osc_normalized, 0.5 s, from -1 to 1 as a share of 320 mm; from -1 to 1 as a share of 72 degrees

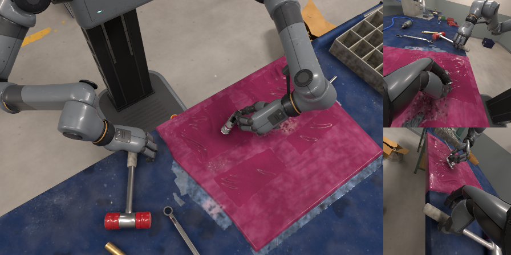R 486 -178 15, 1 0 -100, 55 84 0, 49, tips 17 13 123, 26 79 125, 6 79 124, -15 79 121. L 565 123 39, -69 -16 -71, -34 94 11, 0, tips 17 -41 122, 24 -54 124, 6 -53 123, -14 -43 56. Camera 873 -242 862, -38 24 -89, 54 84 0

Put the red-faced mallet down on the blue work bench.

[-0.011, -0.020, 0.093, 0.000, 0.000, 0.000, -0.01, 0.000, 0.000, 0.000, 0.000, 0.000, 0.000, 0.000, 0.000, 0.000, 0.000, 0.000, 0.000, 0.000, 0.000, 0.000, 0.000, 0.000, 0.000, 1.00, 0.000, 0.000, 0.000, 0.000, 0.000, 0.000, 0.000, 0.000, 0.000, 0.000, 0.000, 0.000]
